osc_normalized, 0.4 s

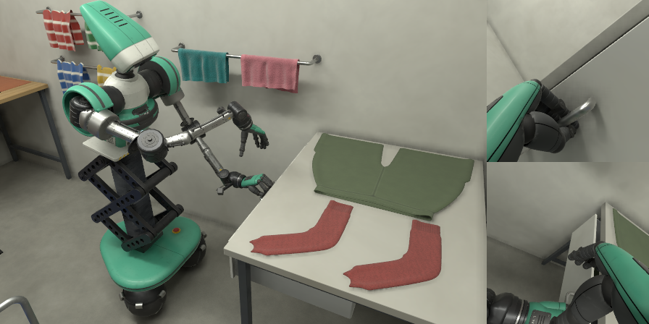R 552 142 262, -2 -9 -100, 21 97 -9, 96, tips 15 -12 123, 21 106 124, 4 106 125, -13 107 122, -28 104 102. L 673 78 101, 83 -1 -56, -56 0 -83, 0, tips 13 -42 122, 21 -46 124, 4 -42 121, -11 -42 119, -27 -49 109. Base. Camera 1174 -1045 976, -42 76 -50, 88 47 -4

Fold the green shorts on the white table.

[0.000, 0.000, 0.000, 0.000, 0.000, 0.000, -1.00, 0.000, 0.000, 0.000, 0.000, 0.000, 0.000, 0.000, 0.000, 0.000, 0.000, 0.000, 0.000, 0.000, 0.000, 0.000, 0.066, 0.000, 0.003, 0.000, 0.000, 0.000, 1.00, 0.000, 0.000, 0.000, 0.000, 0.000, 0.000, 0.000, 0.000, 0.000, 0.000, 0.000, 0.000, 0.000, 0.000, 0.000, 0.000, 0.000, 0.000]
